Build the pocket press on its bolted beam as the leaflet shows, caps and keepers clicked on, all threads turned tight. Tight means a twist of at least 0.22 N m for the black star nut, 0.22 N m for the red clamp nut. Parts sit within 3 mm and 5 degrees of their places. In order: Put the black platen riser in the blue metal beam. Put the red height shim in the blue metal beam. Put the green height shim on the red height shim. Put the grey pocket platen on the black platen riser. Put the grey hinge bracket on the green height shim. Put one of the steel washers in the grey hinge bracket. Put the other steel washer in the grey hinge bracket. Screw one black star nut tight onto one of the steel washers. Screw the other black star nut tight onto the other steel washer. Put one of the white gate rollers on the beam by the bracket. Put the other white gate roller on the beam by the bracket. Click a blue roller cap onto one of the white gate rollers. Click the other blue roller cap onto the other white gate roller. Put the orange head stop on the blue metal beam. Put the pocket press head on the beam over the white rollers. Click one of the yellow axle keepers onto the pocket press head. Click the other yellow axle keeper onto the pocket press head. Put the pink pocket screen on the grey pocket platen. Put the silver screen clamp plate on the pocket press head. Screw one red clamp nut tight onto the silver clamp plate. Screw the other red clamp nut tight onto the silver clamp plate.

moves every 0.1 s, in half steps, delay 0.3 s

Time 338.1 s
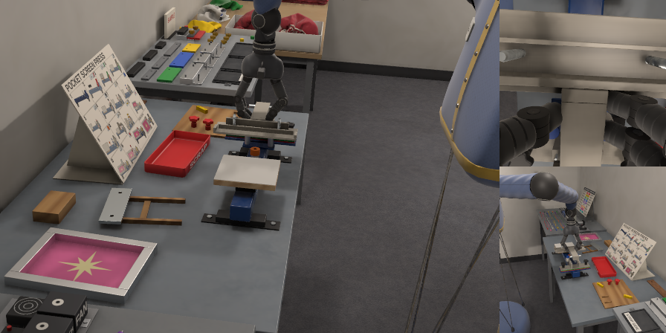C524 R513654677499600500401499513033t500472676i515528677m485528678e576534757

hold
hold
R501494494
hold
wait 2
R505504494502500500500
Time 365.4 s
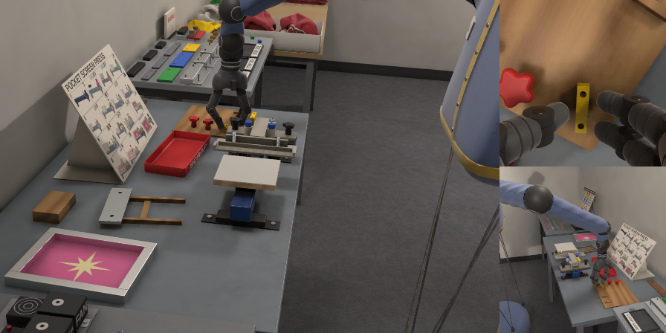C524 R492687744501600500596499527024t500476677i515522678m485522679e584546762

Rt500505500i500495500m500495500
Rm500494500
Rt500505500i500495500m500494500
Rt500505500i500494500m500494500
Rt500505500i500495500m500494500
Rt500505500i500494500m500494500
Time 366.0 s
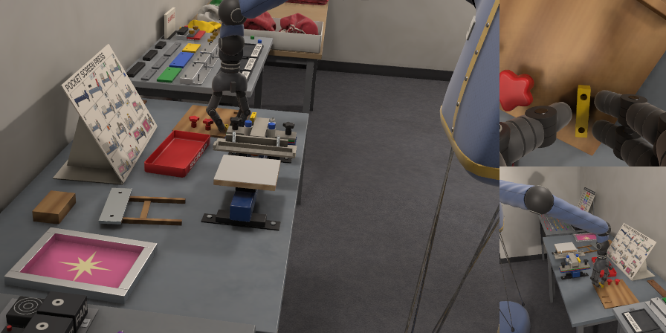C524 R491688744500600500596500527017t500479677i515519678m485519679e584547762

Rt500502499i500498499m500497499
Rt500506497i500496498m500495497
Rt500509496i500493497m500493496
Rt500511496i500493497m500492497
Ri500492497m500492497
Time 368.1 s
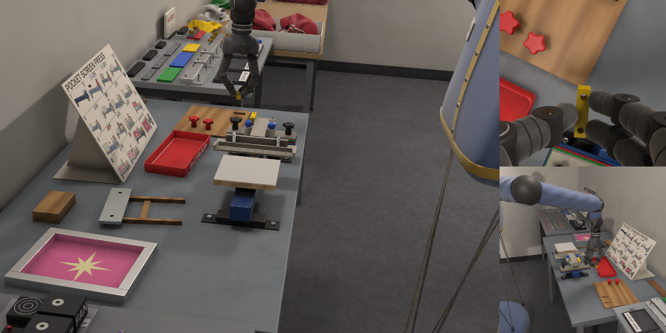C524 R500655733499600500598501518007t500484677i515514678m485513678e598536766

R568494407498524498500e498496498
R557496422498520498500
R545500438498516498500
R526508463498510498500
R514516479
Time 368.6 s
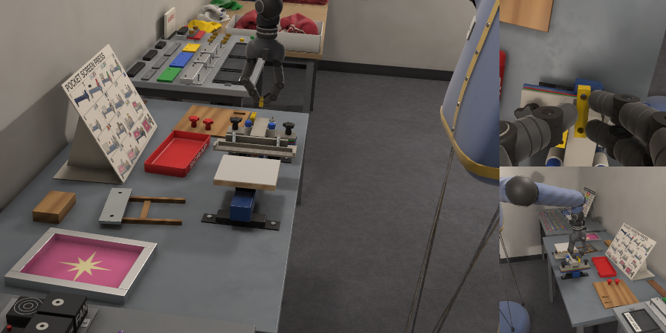C524 R517652708499600501600501495007t500484677i515514678m485513678e601536768

R507512493
hold
R502498498
hold
hold
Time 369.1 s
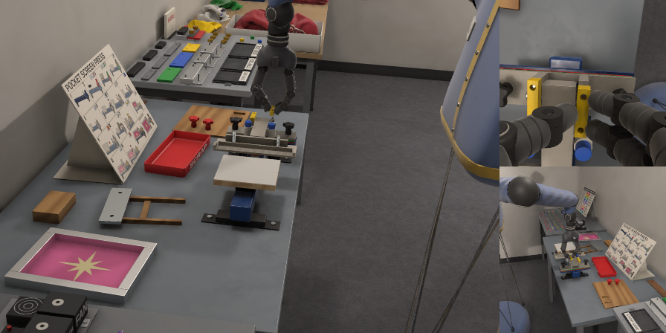C524 R524655699500600500599500487007t500484677i515514678m485513678e600537767

R501508494500498500500
R501518492
R503520492500498500500
R502514496
R502512496
R502510496
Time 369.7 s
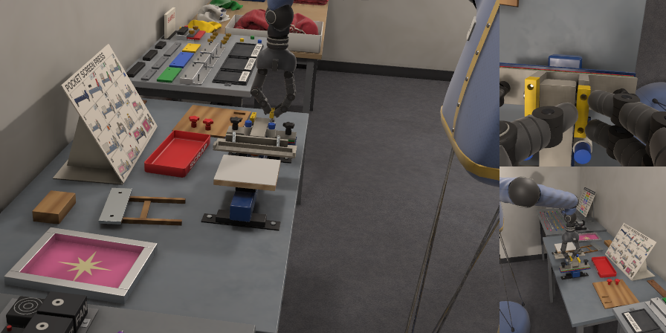C524 R524657699500600500599500488007t500484677i515514678m485513678e599538767

R502506496
hold
hold
Rt500507497i500494498m500494498
Rt500503499i500498499m500498499
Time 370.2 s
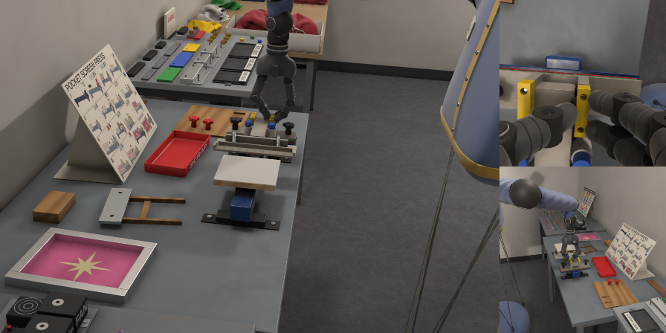C524 R524661699501600500599500489007t500484677i515514678m485513678e598539767

Rt500499500i500501500m500501500
Rt500498500i500502500m500502500
Rt500497500i500503500m500503500
Rt500497500i500504500m500504500
Ri500503500m500503500
Rt500499500m500503500
hold
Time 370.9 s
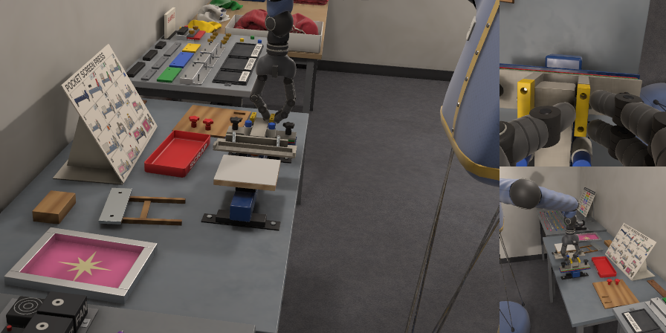C524 R524661699500600500599500489012t500481677i515516678m485515679e598539767

R502492498
R502484498
R500478498502502500500
R500476498502504500500
R500482498500504500500
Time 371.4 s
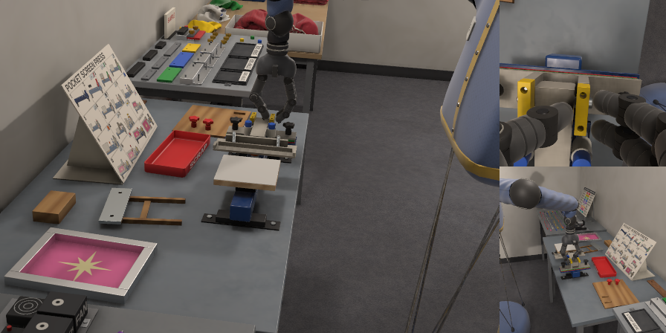C524 R524660699500600500599500489017t500479677i515519678m485519679e598539767

hold
hold
Rt500505500i500495500m500495500
Rt500506500m500494500
Ri500495500m500494500
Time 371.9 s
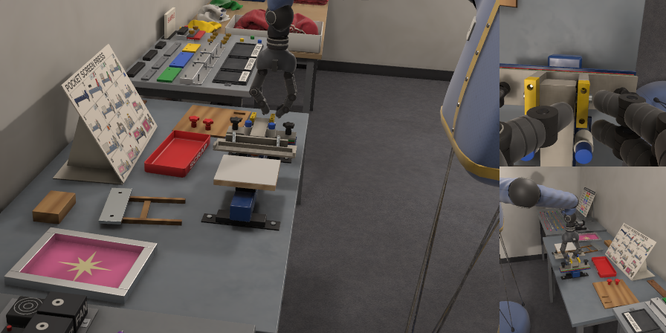C524 R523657699500600500599500487017t500479677i515519678m485520679e599538767

Rt500506500i500494500m500494500
Rt500506500i500494500m500494500
Rt500506500i500494500m500494500
Rt500503499i500497499m500496499
R502500498t500512495i500490496m500490496
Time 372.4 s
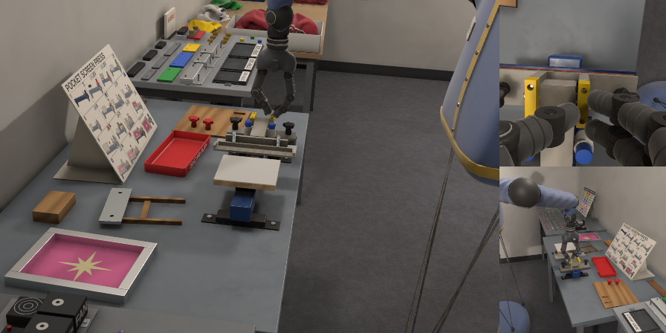C524 R523657699500600500599500487003t500487677i515512678m485512679e599538767

R502502498t500520490i500484493m500484492
R502504498t500526485i500479490m500479489
R502506498t500516491i500487494m500486494
R502510498t500508496i500493497m500492497
R502514498t500503498i500497499m500496499e496504498
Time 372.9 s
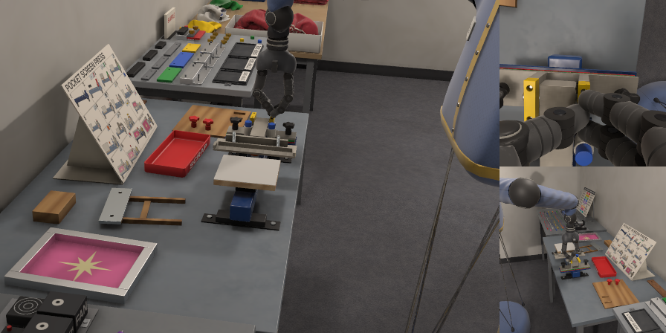C524 R523657699500600500599500487000t500495675i515505677m485505677e599538767

R502520498t500511494i500491496m500491496e498504500
R502524498t500522487i500483491m500482491
R500528498t500525485i500482491m500482491
R500534498t500525486
Rt500524486i500483492
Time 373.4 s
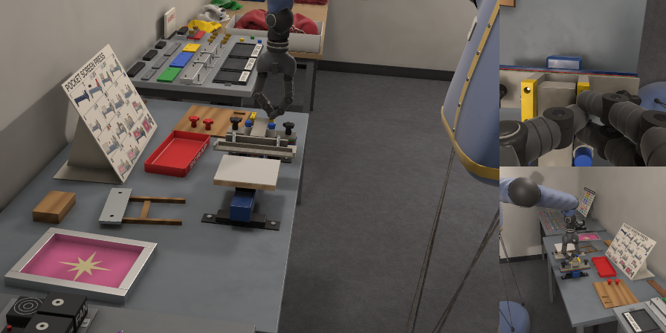C524 R524659699500600500599500487000t500494675i515503676m485503676e598538767

hold
R500522498
R500510498
R500500498
R502492498
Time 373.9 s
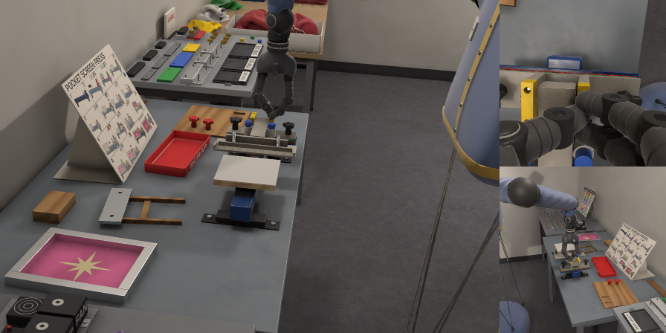C524 R524659699500600500599500487000t500495675i515503675m485503675e598538767

R502490496
R505488494t500522487
Rt500514492i500490495m500490495
Rt500497499i500505500m500504500
Rt500485502i500514502m500514502
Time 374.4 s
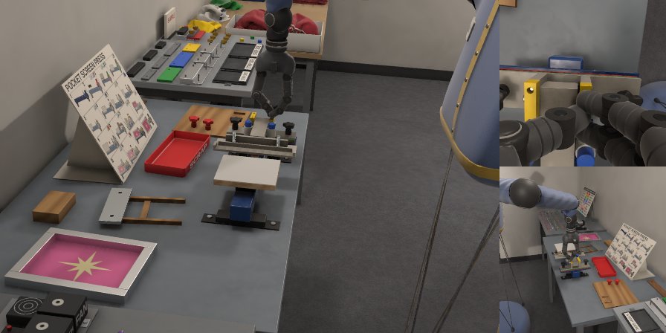C524 R523658699500600500599500487000t500496674i515503676m485503676e598538767

Rt500485502i500515502m500515502
hold
Rt500495501
hold
R502498498
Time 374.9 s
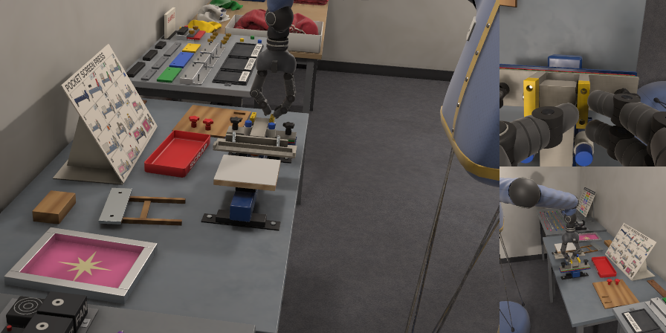C524 R523657699500600500599500487011t500483676i515516678m485516678e599538767

R502504498
R502510498
R502514498
R502514498
R502508496
R502502496
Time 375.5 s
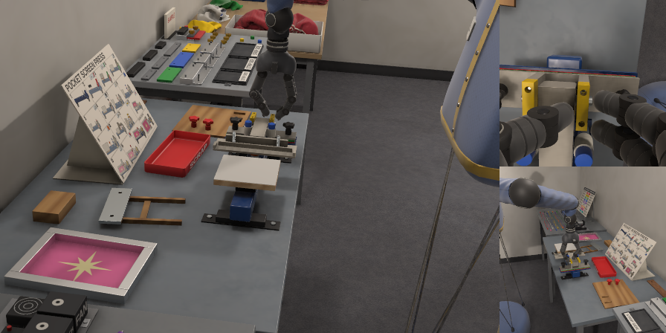C524 R523659699500600500599500487017t500480676i515519678m485519678e598539767

hold
hold
Rt500505500i500495500m500495500
hold
Rt500505500i500495500m500495500
Rt500499500i500495500m500495500
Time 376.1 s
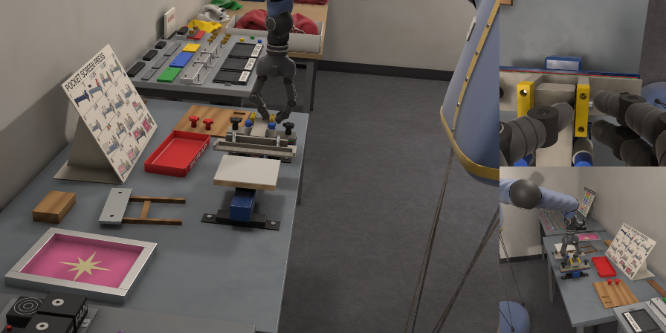C524 R524661699500600500599500487017t500480676i515519678m485519678e598539767

Rt500502499i500498499m500498499
Rt500507497i500496498m500495498
Rt500512496i500493497m500493497
Rt500513495i500492497m500492497
R502496498m500491496
R502494498
R502492498
